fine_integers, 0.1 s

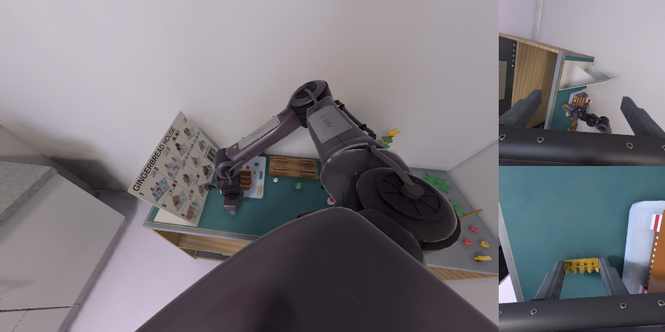R 396 -181 36, 0 0 -100, 75 -66 0, 47. L 263 440 364, 66 -56 -50, 45 -23 86, 110. Base. Head -38 52. Camera 113 -45 715, 48 -38 -79, -61 -79 0
39555,-18059,3583,28605,12909,15,4673,26251,43996,36439,18738,10052,4506,11000,0,0,0,-6617,9075

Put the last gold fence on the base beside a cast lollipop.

39265,-18795,6237,28613,12908,29,3683,26233,43983,36451,18742,10046,4519,11000,2,-6,-2,-6614,9074
